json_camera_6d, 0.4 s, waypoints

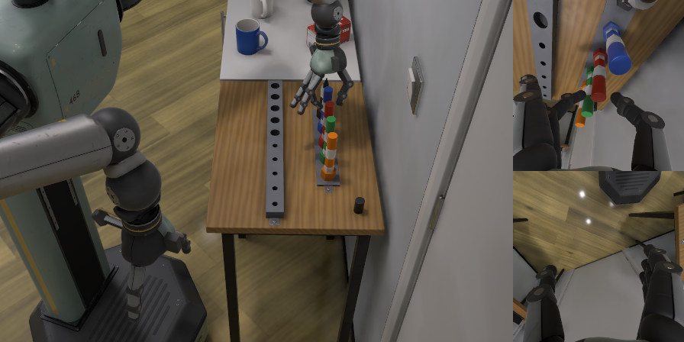R -171 178 1006, 1 69 73, 35 -68 64, 126, tips 0 -75 145, 23 74 147, 0 74 147, -23 74 147. L 190 -179 1541, 9 87 48, 96 -20 20, 37, tips 0 28 145, 23 -92 138, 0 -27 146, -23 -87 140. Base. Camera 1156, -1 -69 -73
{"right": {"position": [-0.171, 0.178, 1.006], "rotation": [-0.937, -0.251, 0.244, 0.350, -0.681, 0.643], "gripper": 0.126, "thumb": [0.000, -0.075, 0.145], "index": [0.023, 0.074, 0.147], "middle": [0.000, 0.074, 0.147], "ring": [-0.023, 0.074, 0.147]}, "left": {"position": [0.190, -0.179, 1.541], "rotation": [-0.274, -0.440, 0.855, 0.958, -0.205, 0.201], "gripper": 0.037, "thumb": [0.000, 0.028, 0.145], "index": [0.023, -0.092, 0.138], "middle": [0.000, -0.027, 0.146], "ring": [-0.023, -0.087, 0.140]}, "base": [0.000, 0.000, 0.000]}

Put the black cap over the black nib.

{"right": {"position": [-0.172, 0.177, 1.006], "rotation": [-0.937, -0.250, 0.245, 0.350, -0.682, 0.642], "gripper": 0.126, "thumb": [0.000, -0.075, 0.145], "index": [0.023, 0.074, 0.147], "middle": [0.000, 0.074, 0.147], "ring": [-0.023, 0.074, 0.147]}, "left": {"position": [0.200, -0.181, 1.485], "rotation": [-0.280, -0.482, 0.830, 0.957, -0.204, 0.205], "gripper": 0.046, "thumb": [0.000, 0.033, 0.144], "index": [0.023, -0.103, 0.129], "middle": [0.000, -0.031, 0.146], "ring": [-0.023, -0.102, 0.130]}, "base": [0.000, 0.000, 0.000]}
